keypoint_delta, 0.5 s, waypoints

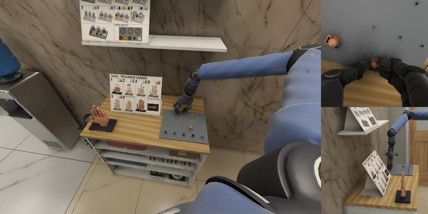R 160 712 702, -13 98 14, -98 -11 -14, 22, tips 0 -23 176, 15 21 178, -15 22 178. Head -26 43. Camera 746, 0 69 72, 100 0 0

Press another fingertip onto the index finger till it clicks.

R500500500490499499509501501t500504501i500495500m500495500 E501500
